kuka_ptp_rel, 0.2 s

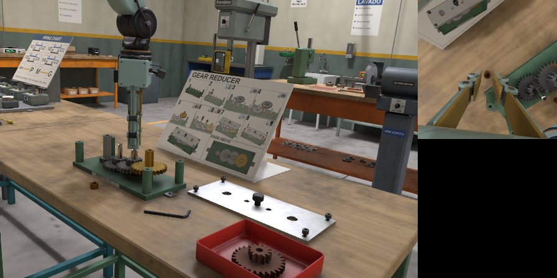R joints -1 34 112 0 33 46, 730 7 64, 0 0 -100, -72 -70 0, 32. Torso joints 81. Base. Camera 37 -883 356, 74 63 -24, 66 -75 7

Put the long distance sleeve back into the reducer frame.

PTP_REL {A1 0.00, A2 0.51, A3 0.22, A4 0.00, A5 -0.73, A6 0.00}
